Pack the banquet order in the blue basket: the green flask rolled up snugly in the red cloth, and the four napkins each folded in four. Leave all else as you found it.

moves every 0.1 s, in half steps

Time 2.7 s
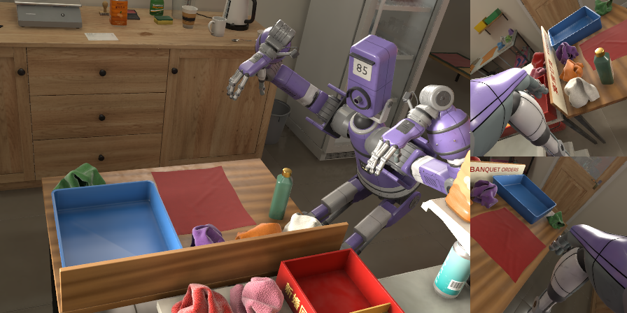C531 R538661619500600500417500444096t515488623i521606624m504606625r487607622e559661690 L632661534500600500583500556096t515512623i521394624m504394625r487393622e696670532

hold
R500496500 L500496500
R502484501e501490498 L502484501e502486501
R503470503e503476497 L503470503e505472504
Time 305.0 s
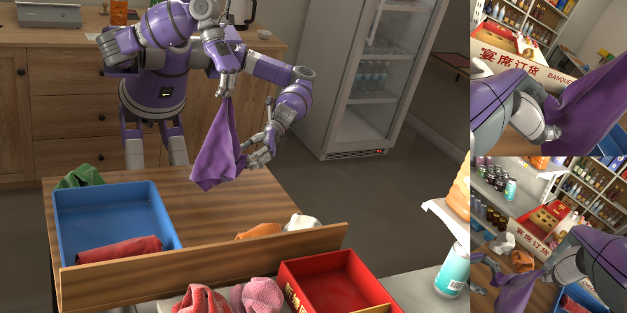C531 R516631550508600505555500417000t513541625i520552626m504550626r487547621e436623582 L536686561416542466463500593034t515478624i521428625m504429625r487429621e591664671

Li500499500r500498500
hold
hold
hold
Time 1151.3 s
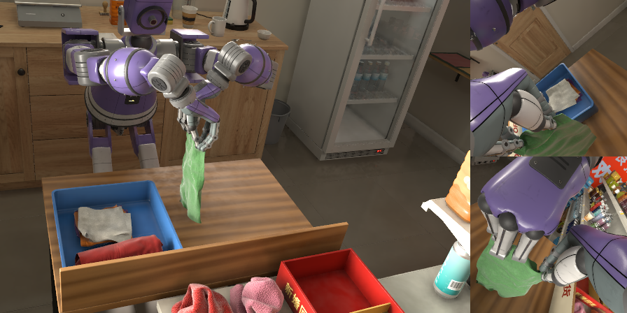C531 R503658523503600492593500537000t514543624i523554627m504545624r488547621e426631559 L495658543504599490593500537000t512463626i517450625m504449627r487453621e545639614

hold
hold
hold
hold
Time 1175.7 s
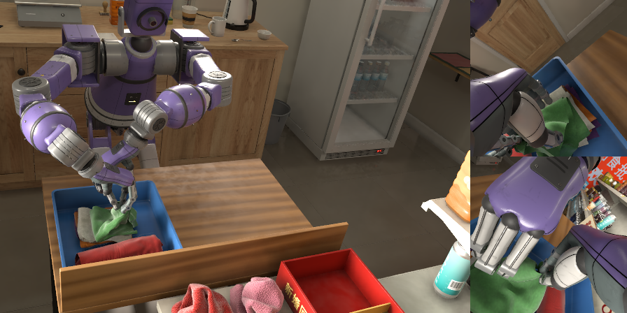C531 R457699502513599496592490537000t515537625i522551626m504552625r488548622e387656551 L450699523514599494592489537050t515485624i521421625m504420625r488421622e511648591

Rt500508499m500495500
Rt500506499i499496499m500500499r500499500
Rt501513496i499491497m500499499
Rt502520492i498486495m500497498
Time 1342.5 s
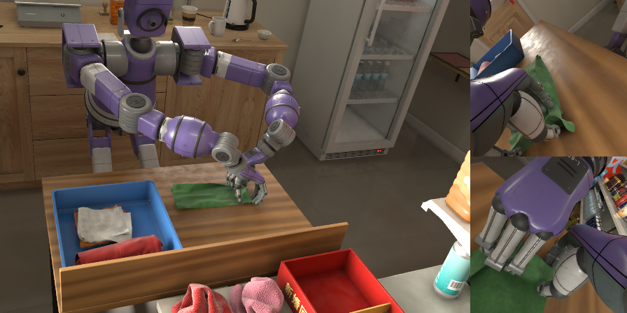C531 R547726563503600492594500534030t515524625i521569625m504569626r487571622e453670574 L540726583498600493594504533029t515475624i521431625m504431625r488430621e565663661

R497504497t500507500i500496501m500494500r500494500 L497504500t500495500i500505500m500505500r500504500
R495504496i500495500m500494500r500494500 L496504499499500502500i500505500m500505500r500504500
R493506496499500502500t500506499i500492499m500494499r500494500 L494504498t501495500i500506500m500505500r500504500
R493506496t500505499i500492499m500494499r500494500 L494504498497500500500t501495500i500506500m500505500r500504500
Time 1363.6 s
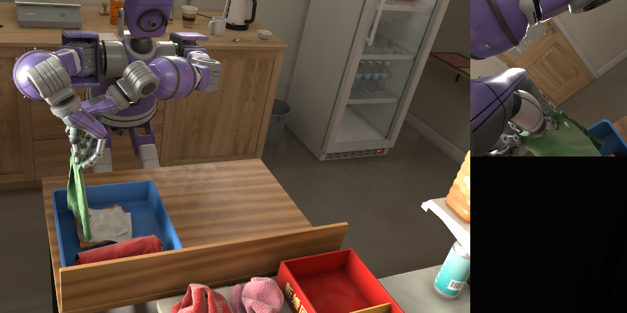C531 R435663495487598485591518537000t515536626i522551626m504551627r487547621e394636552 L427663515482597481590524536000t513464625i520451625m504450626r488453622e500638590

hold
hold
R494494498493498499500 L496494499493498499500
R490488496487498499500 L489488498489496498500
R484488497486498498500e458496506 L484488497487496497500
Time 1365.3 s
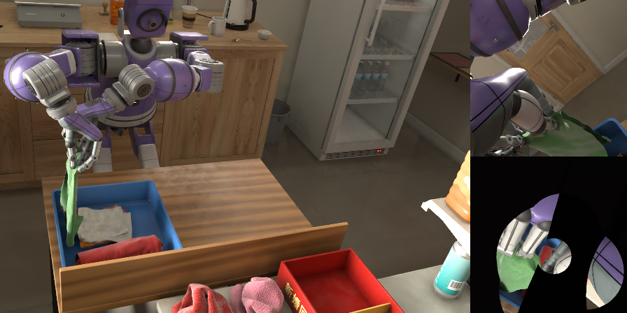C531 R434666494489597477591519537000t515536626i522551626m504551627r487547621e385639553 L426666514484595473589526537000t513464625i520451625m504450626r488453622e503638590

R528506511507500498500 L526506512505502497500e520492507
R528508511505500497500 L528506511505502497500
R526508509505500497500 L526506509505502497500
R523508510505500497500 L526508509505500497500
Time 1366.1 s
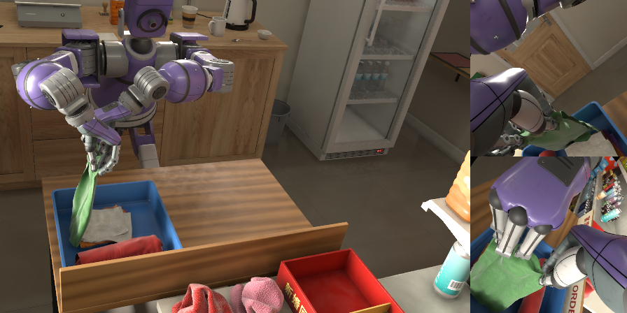C531 R445669499494599484592512537000t515536626i522551626m504551627r487547621e389642551 L437670519489597481591518537000t513464625i520451625m504450626r488453622e510638592

R526518509505500497500 L525518511505500497500
R526520509505500497500 L526518509505500497500
R526524512505500497500 L525524511507500495500
R523520510504500495500 L522520508505500494500
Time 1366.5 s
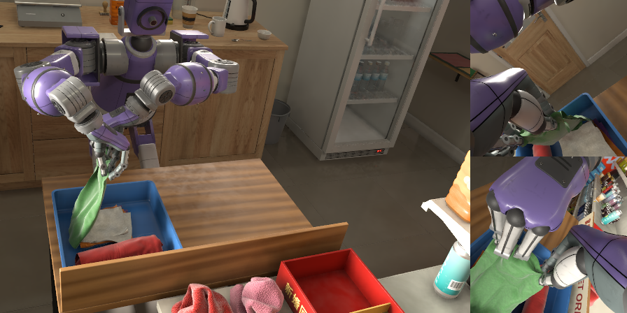C531 R450673501496599488592508538000t515536626i522551626m504551627r487547621e390644551 L442674521491598484592514537000t513464625i520451625m504450626r488453622e514638593

R520520507 L522520508504500495500
R520518507503500497500 L519520509502500494500
R520520507 L520520507502500494500
R518522507501500496500 L518520507502500494500
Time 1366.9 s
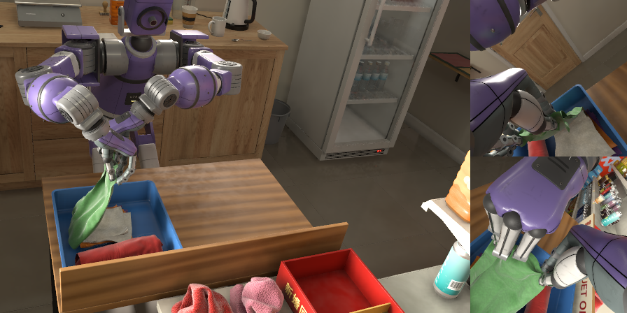C531 R455678503498599490592506538000t515536626i522551626m504551627r487547621e391646551 L447678523495599486592510538000t513464625i520451625m504450626r488453622e517640594

R516520506 L516522506502500494500
R515522507 L515522507502500494500
R515520507501500498500 L515520507
R510512504 L510512504501500498500
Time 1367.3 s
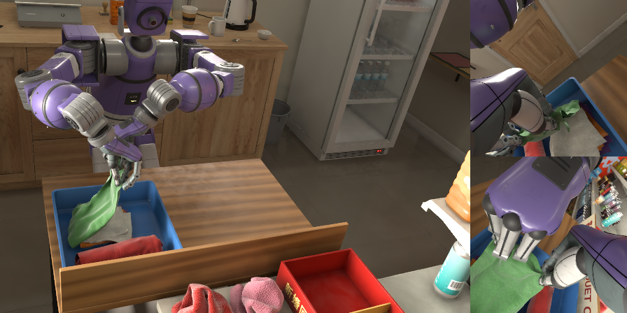C531 R458682504500600490593504537000t515536626i522551626m504551627r487547621e391649550 L450682524499599488592506538000t513464625i520451625m504450626r488453622e519641595

R504504501
hold
hold
hold
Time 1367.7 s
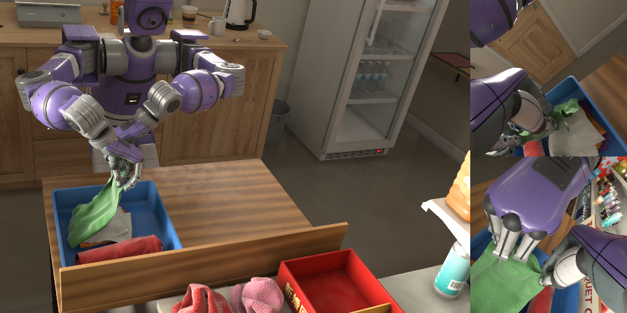C531 R458683505500600491593504537000t515536626i522551626m504551627r487547621e391650550 L451683525499599488592505538000t513464625i520451625m504450626r488453622e519641595

R507500504 L507500504501500498500
R516502506501500498500 L516502506501500496500
R522502508 L522502508501500496500
R522502508500500497500 L522500508501500496500
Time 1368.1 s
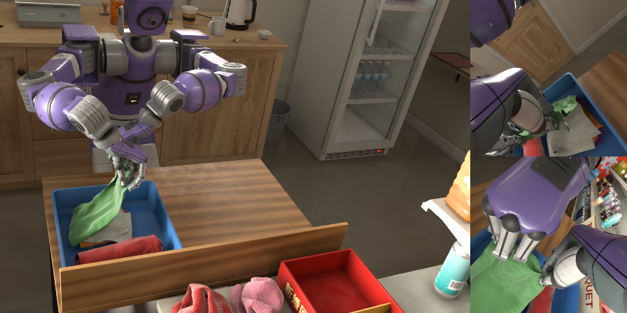C531 R462683506501600491593503538000t515536626i522551626m504551627r487547621e392650550 L454683526501599489593503538000t513464625i520451625m504450626r488453622e521641596

R522500508500500497500 L522500508
R521502510 L519504509503500497500
R519506509501500498500 L519508509
R520510507503500497500 L519510509501500498500
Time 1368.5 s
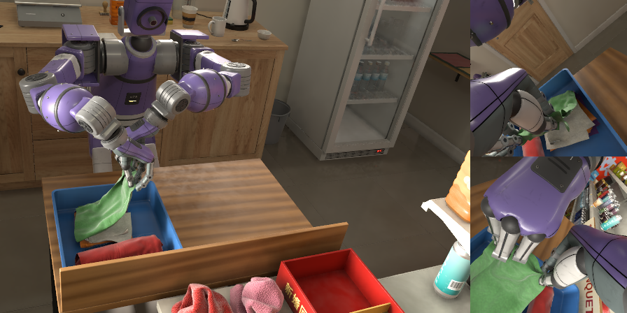C531 R465684507502600491593502538000t515536626i522551626m504551627r487547621e394651550 L458684527503599490593501538000t513464625i520451625m504450626r488453622e524641597

R516512506 L516512506500500497500
R512514505 L512514505
R507518504498500499500 L507518504
R507522504 L507520504
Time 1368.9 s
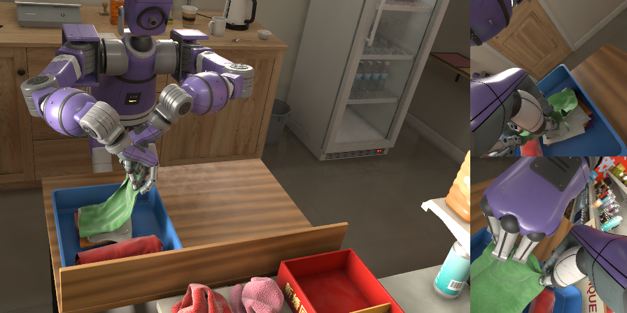C531 R468687509503600492593500538000t515536626i522551626m504551627r487547621e395653550 L460687529504599490593500538000t513464625i520451625m504450626r488453622e526642598

R504524501 L506524502
R504524501 L504524501e503506500
R503524500 L503524500e500506497
R500522500e497506500 L500522500e500506497
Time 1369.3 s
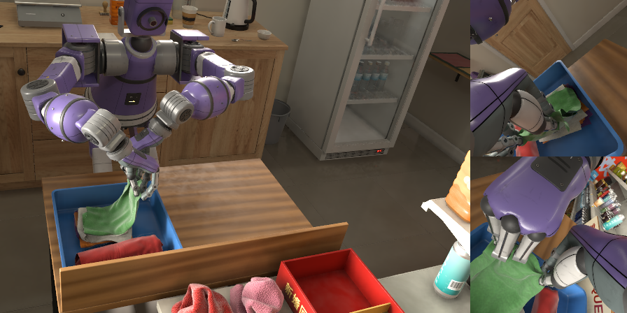C531 R469692509503600492593500537000t515536626i522551626m504551627r487547621e394656550 L461692529504599490593500538000t513464625i520451625m504450626r488453622e527644599

R497522500501500498500 L497522500501500498500
R496520499 L497520497
R494526498501500498500 L496526499501500498500
R495520496 L496522499
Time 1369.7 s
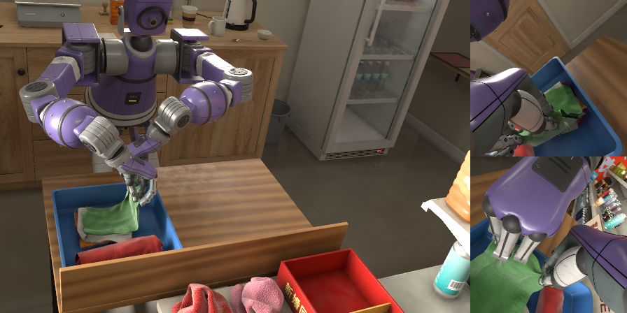C531 R468697509505600492593499538000t515536626i522551626m504551627r487547621e393658550 L461697529505599491593499538000t513464625i520451625m504450626r488453622e527646598

R497514497 L496514499
hold
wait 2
R499496502 L500496500
R496486499 L496486499
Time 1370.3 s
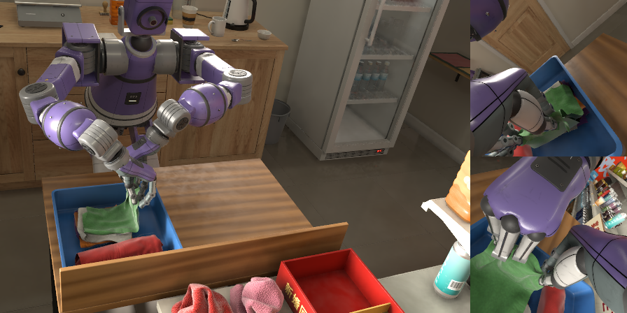C531 R468698508505600492593499538000t515536626i522551626m504551627r487547621e393659550 L460698528505599491593499538000t513464625i520451625m504450626r488453622e526647598

R490474496 L490474496
R487468494499500502500 L485468495499500502500
R485466495499500504500 L487468494497500503500
R485466495 L487468494
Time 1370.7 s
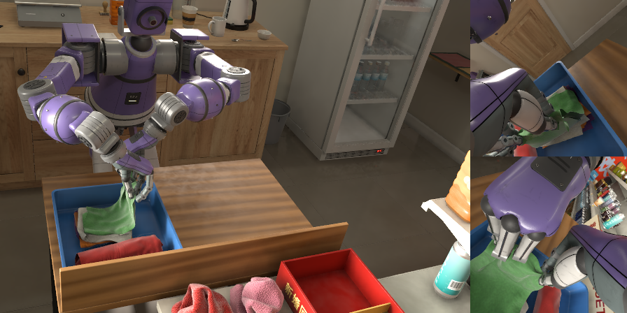C531 R465692507503600492593500537000t515536626i522551626m504551627r487547621e392656550 L458692527504599490593500538000t513464625i520451625m504450626r488453622e524645597

R487468494500500503500 L485466495500500503500
R484468494499500502500 L483466496500500503500
R484468494497500503500 L482468493499500504500e487482494
R482468493 L482468493
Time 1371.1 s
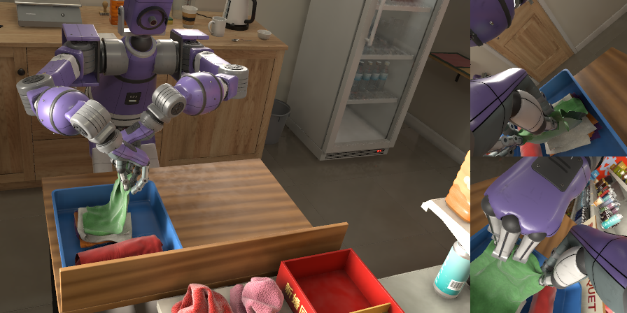C531 R463686506502600491593502537000t515536626i522551626m504551627r487547621e392652550 L455686526502599490593502538000t513464625i520451625m504450626r488453622e522642596

R482468493499500504500 L482468493497500503500
R480466493497500503500 L480468493496500505500
R478466494496500502500 L480468493493500505500
R477466493496500502500 L478466494493500505500
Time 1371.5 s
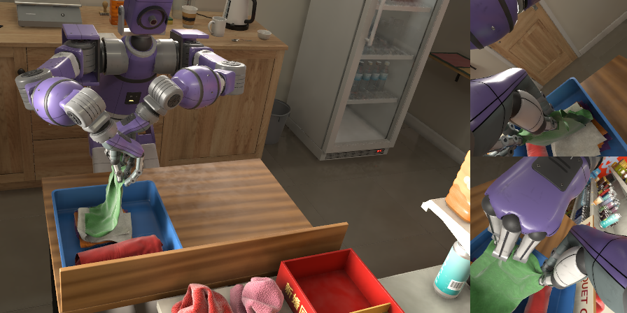C531 R458678505500599489593504537000t515536626i522551626m504551627r487547621e391648550 L450679525499599487593506538000t513464625i520451625m504450626r488453622e519639595

R477466493495498503500 L477464493493500505500
R475466492495500503500 L475466492495500506500
R475466492495500503500e489474504 L475468492493500505500
R474468491495500503500 L474468491492500506500e486482498
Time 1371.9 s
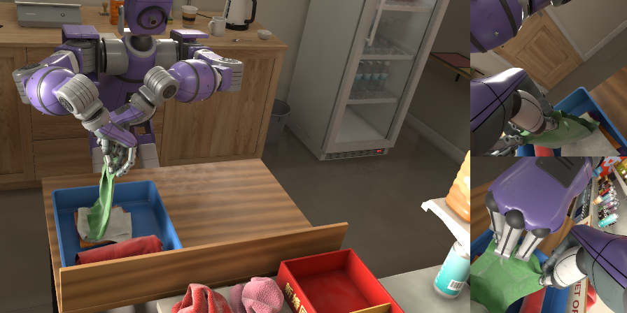C531 R453671503498599485592508537000t515536626i522551626m504551627r487547621e389644551 L445672523496598482592511537000t513464625i520451625m504450626r488453622e516637594

R475470492495500503500 L475470492492498506500e487486497
R474474491495500503500 L475472492493498505500e487488499
R474476491495500503500 L475476492493500505500
R474480491495500503500 L475480492493500505500
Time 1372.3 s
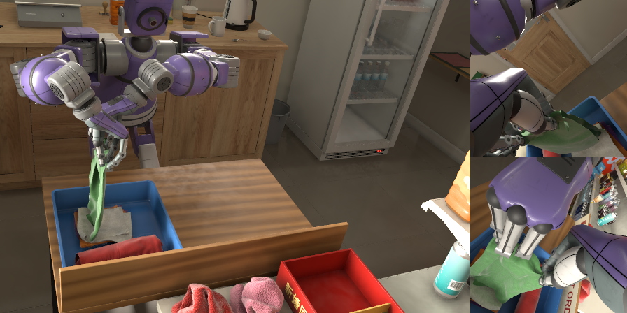C531 R448666501496598481592511537000t515536626i522551626m504551627r487547621e388641552 L440666521492597477592516537000t513464625i520451625m504450626r488453622e513634594

R474478493495498503500 L472478492495500506500
R472480492495498503500 L474480491495498506500
R474482491495500503500 L474482491493498505500
R474484491495500503500 L475486492493500505500
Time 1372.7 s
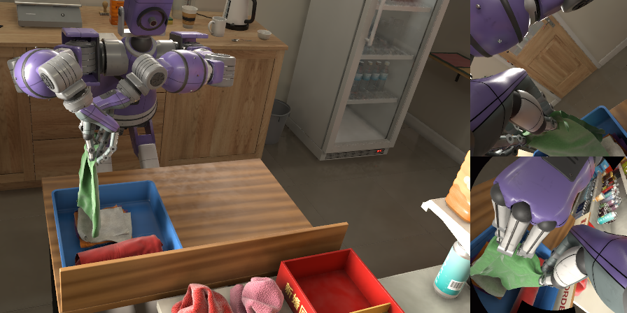C531 R442661499494597477592515537000t515536626i522551626m504551627r487547621e386638552 L434662519489596473591521537000t513464625i520451625m504450626r488453622e510634593

R477488493495500503500 L475488492495500503500
R478492494495500503500 L477492493495500503500
R480496493 L478496494
R481498494497500503500 L481500494497498503500
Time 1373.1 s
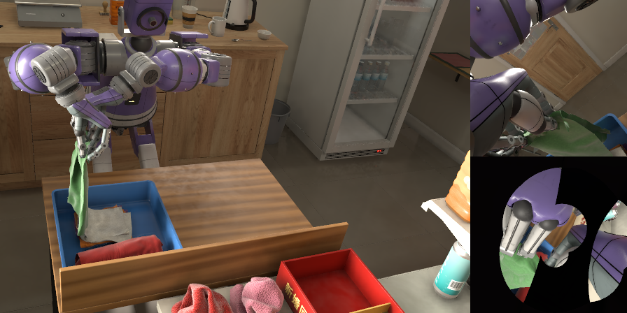C531 R437659497492596474591518537000t515536626i522551626m504551627r487547621e384637553 L429660518487594470590524536000t513464625i520451625m504450626r488453622e507634592

R482500493497498503500 L482500493
R484500494496498505500 L484500494497500500500
R485500495 L485500495497500500500
hold
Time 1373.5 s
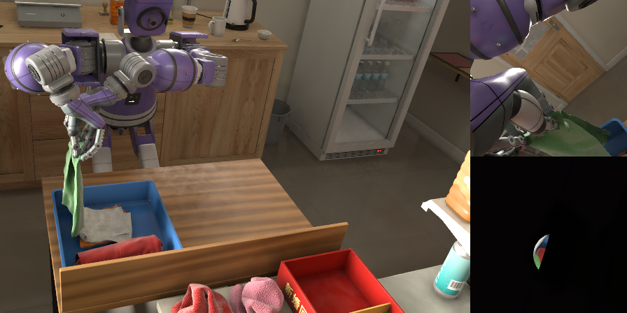C531 R434659496490595472591520537000t515536626i522551626m504551627r487547621e383637553 L426660516486594468590525536000t513464625i520451625m504450626r488453622e504634591

hold
hold
hold
hold
